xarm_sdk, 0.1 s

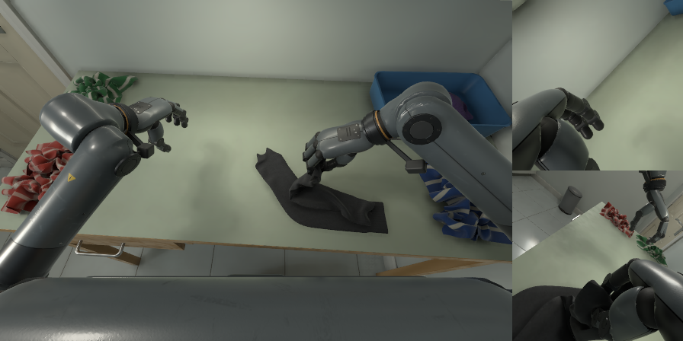R 386 -154 906, 2 5 -100, 8 100 5, 0, tips 19 54 118, 25 68 124, 6 63 124, -14 62 121. L 468 198 932, 15 -6 -99, -93 34 -16, 54, tips 17 -11 123, 27 -82 125, 6 -82 124, -16 -82 121. Base. Head 0 60. Camera 117 0 1370, 50 0 -87, 0 -100 0
right.set_servo_cartesian([385.8, -153.8, 906.4, 177.0, 0.7, 175.5])
right.set_gripper_position(0)
right.move_thumb(18.7, 53.8, 117.5)
right.move_index(25.4, 67.7, 124.1)
right.move_middle(5.6, 62.8, 124.3)
right.move_ring(-14.0, 62.4, 121.0)
left.set_servo_cartesian([467.6, 197.7, 931.7, -170.6, -0.3, -110.3])
left.set_gripper_position(482)
left.move_thumb(17.1, -11.0, 123.2)
left.move_index(26.8, -82.0, 124.6)
left.move_middle(5.6, -81.8, 124.5)
left.move_ring(-15.7, -81.9, 120.7)
base.move(0.0, 0.0, 0.0)
head.move(0.0, 60.2)

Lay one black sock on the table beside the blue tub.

right.set_servo_cartesian([384.8, -155.7, 905.7, 176.9, 0.6, 175.4])
right.move_thumb(19.7, 63.4, 112.6)
right.move_index(24.5, 56.6, 120.9)
right.move_middle(5.6, 56.2, 121.9)
right.move_ring(-14.1, 62.6, 121.0)
left.set_servo_cartesian([467.5, 197.7, 931.7, -170.5, -0.2, -110.3])
left.set_gripper_position(480)
left.move_thumb(17.2, -10.9, 123.3)
left.move_index(26.4, -82.3, 124.5)
left.move_middle(5.6, -81.2, 124.4)
left.move_ring(-15.5, -82.0, 120.7)
